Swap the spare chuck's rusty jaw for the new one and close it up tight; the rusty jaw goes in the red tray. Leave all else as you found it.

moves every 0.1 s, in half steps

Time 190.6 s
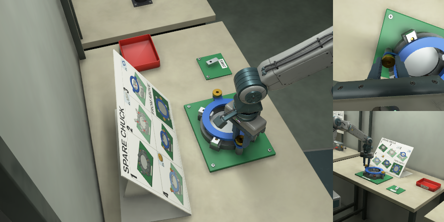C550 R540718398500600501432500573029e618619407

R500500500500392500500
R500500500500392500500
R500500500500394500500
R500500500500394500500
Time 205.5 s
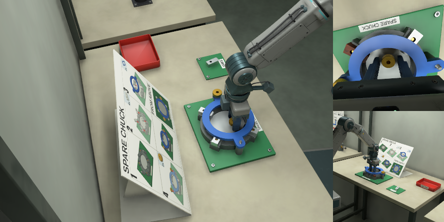C550 R539727422501600500514500401040e608616436

R502470500500508500500
R500458502500542500500
R497456505500578500500
R496460507500596500500
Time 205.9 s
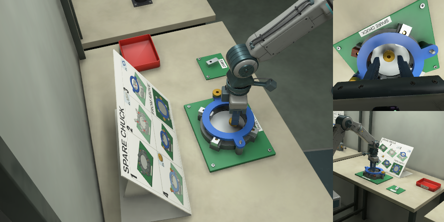C550 R539720422500600500492500400040e612613434

R495464512498602500506
R492470516498602500500
R491476521500602500500
R491484523500602500500
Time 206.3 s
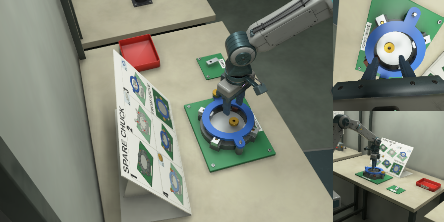C550 R537712426500600500419500441046e615612431

R490488525500602500500
R488490528500602500500
R488494526500602500500
R488496526500604500500
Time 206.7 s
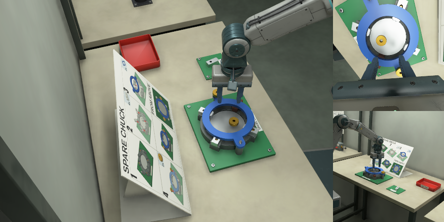C550 R535710431500600500401500515046e614613428

R488500528500604500500
R489502530500602500500
R487500530500602500500
R485500530500602500500
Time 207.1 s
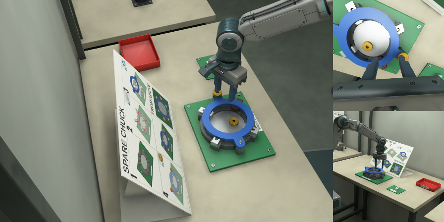C550 R532710437500600500441500581046e612616424

R485500532500600500500
R485502532500590500500
R487502530500576500500
R491504521500548500500
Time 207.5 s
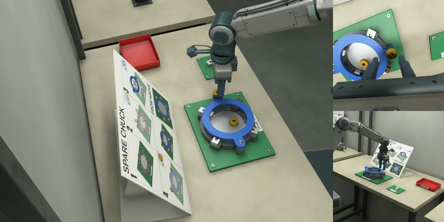C550 R528710444500600500505500600046e607620421

R496504509500522500500
R499500504
hold
R500500500500500500500
hold
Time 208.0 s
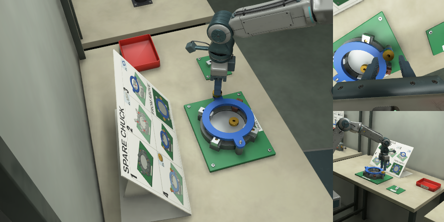C550 R528711446500600500515500599046e607621421

R500502500500500500496
R500512500
R500524500
R500532500
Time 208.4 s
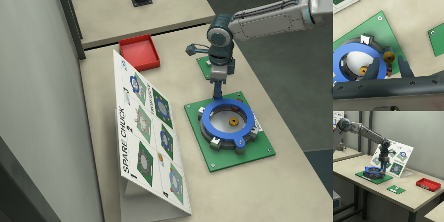C550 R528714445500600500515500599042e606622421

R500534500
R500524500
R500512500
R500504500
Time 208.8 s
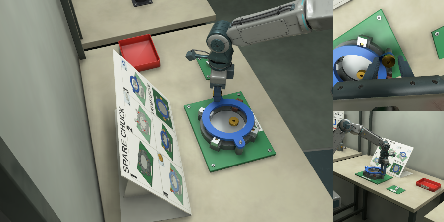C550 R528719446500600500515500599042e604624420

R500502500
R500500500500500500460
R500500500500500500460
R500500500500500500469
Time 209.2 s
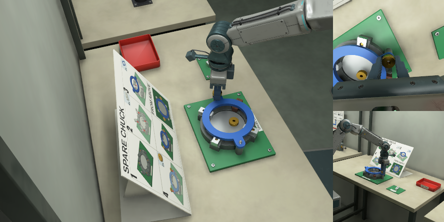C550 R528719446500600500515500599029e604624420

hold
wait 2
R500500500500454500500
R500498500500410500500
R500498500500394500500
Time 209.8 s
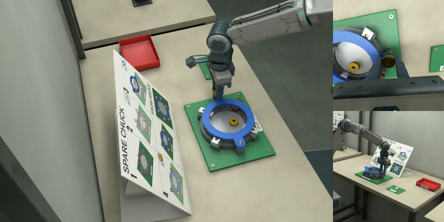C550 R528719446501600500472500596029e604622423

R500498500500392500500
R500498500500392500500
R500498500500394500500
R500498500500394500500
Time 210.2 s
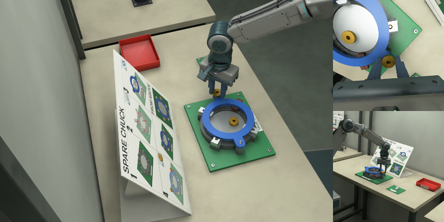C550 R528719446501600500411500546029e605620430

R500498500500392500500
R500498500500392500500
R500498500500392500500
R500498500500392500500
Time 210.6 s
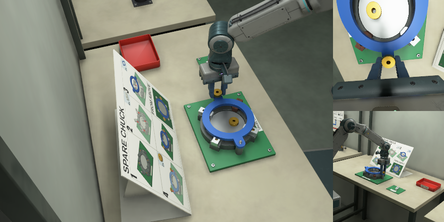C550 R528719446500600501406501466029e605619436

R500498500500394500500
R500498500500394500500
R502498500500392498500
R502498500500392498500
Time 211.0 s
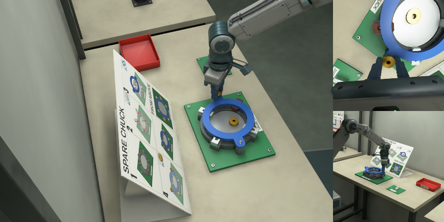C550 R528719446500600500451501413029e605618443

R502498500500392498500
R502498500500392500500
R502498500500394500500
R502498500500394498500
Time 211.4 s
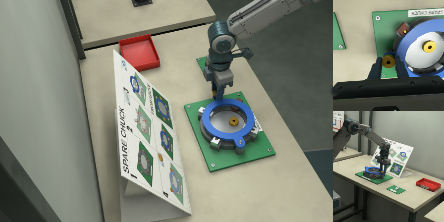C550 R528719445500600500539500408029e605618449

R502498500500392498500
R500498500500392500500
R500498500500392500500
R500498500500392500500
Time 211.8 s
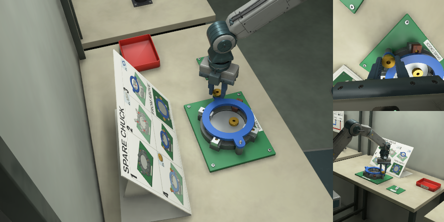C550 R528719445501600500590500456029e605618455

R500498500500394500500
R500498500500394500500
R500498500500392500500
R500498500500392500500
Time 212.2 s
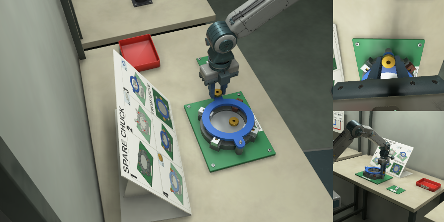C550 R528719445500600500593500536029e605619461

R500498500500394498500
R500498500500394498500
R500498500500392500500
R500498500500392500500
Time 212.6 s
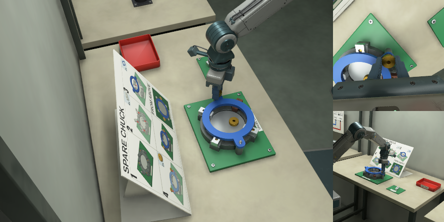C550 R528719445500600500529500596029e604622468

R500498500500400500500
R500498500500438500500
R500498500500478500500
hold
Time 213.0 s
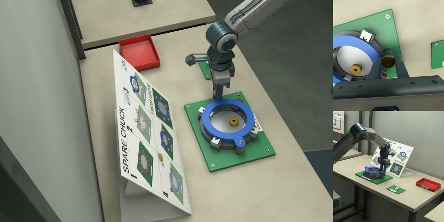C550 R528719445500600500491500600029e604623472

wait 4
R500496500
hold
hold
R500496500500500500510
R500496500500500500509
hold
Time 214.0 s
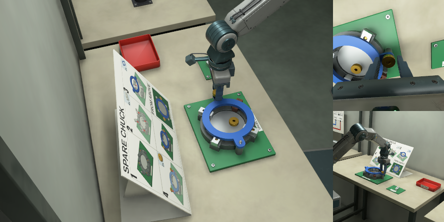C550 R528718445500600500491500600038e604623472

hold
R500502500500524500500
R500500500500568500500
R502500500500598500500
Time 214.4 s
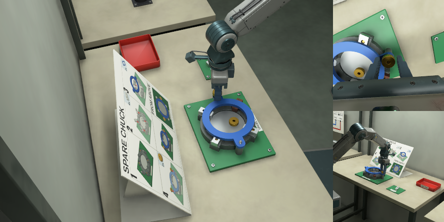C550 R528718445500600500515500599038e604622470

R502500500500606500500
R500500500500608500500
R498498500500608500500
R500500500500606500500
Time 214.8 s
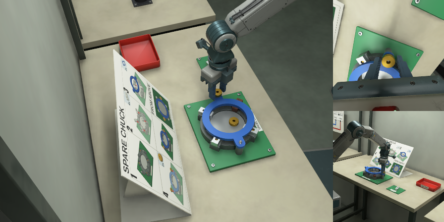C550 R528718445501600500582499557038e604620463

R500500500500606500500
R500500500500608500500
R500500500500608500500
R500500500502606500500
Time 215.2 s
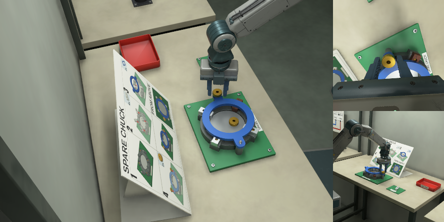C550 R528718446501600500598499479038e605618457

R500500500502606500500
R500500500500608500500
R502498500500608502500
R502498500500606500500
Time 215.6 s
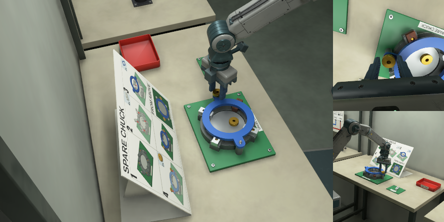C550 R528718446500600501552500415038e605618450

R500500498500606500500
R498502500500608500500
R500500500500608500500
R502500500500606500500
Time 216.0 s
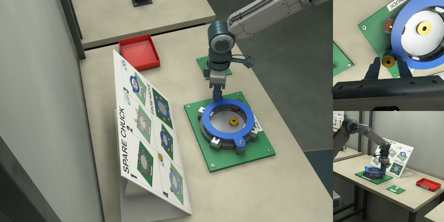C550 R528718445501600500474501404038e605618444

R500500500500606500500
R500500500500608500500
R500500500500608502500
R500500500500606502500
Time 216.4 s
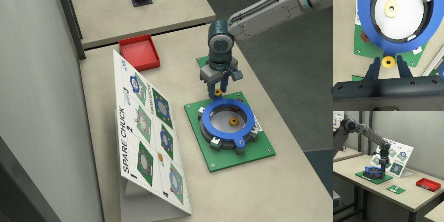C550 R528718445501600500412501453038e605618438

R500500500500606500500
R500500500500608500500
R500500500500608500500
R500500500500606500500
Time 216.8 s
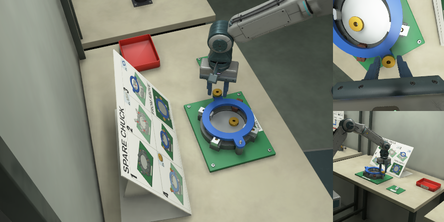C550 R528718445501600500405501532038e605619431

R500500500500606500500
R500500500500608500500
R500500502500608500500
R500500502500606500500
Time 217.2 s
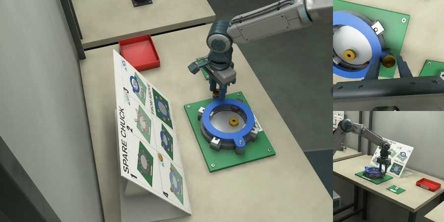C550 R528718446501600500458500591038e604622425

R500500500500606500500
R500500500502582500500
R500500500502540500500
hold
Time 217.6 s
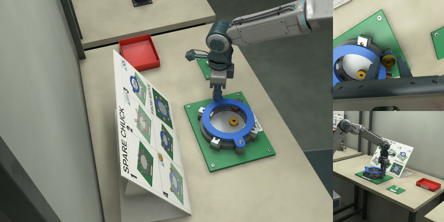C550 R528718446501600500514499599038e604624420

hold
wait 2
R500500500
R500502500
hold
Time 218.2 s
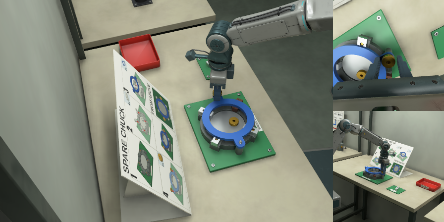C550 R528718446501600501515499599038e604624419

hold
hold
R500500500500500500462
hold
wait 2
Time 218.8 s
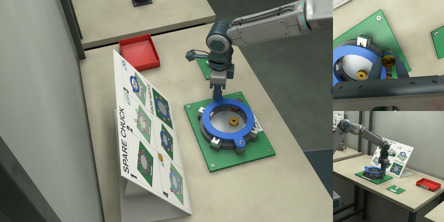C550 R528719446501600501515499599029e604624419

R500500500500476500500
R500500500500432500500
R500498500500402500500
R500498500500394500500
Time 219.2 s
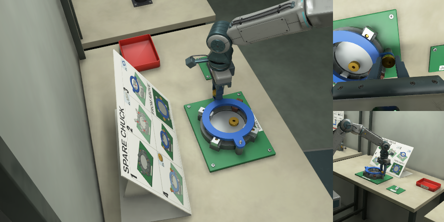C550 R528719446501600501472499596029e604622423

R500498500500394500500
R500498500500394500500
R500498500500392500500
R500498500500392498500
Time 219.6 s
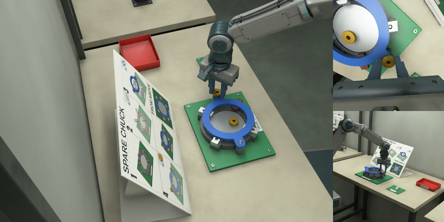C550 R528719446500600501411500545029e605620430

R500498500500392498500
R500498500500392498500
R502498500500394498500
R502498500500394498500
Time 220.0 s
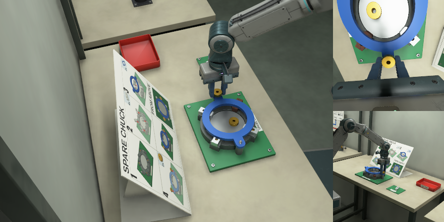C550 R528718446500600501406500466029e605618437

R502498500500392498500
R502498500500392498500
R502498500500394498500
R502498501500394498500
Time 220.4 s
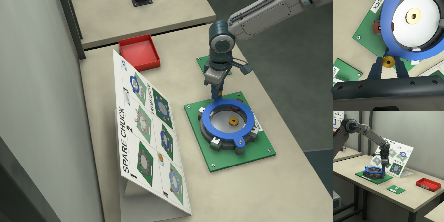C550 R528718446500600500460500408029e605617443

R502498501500392498500
R502498501500392498500
R502498501500392500500
R502498500500394500500
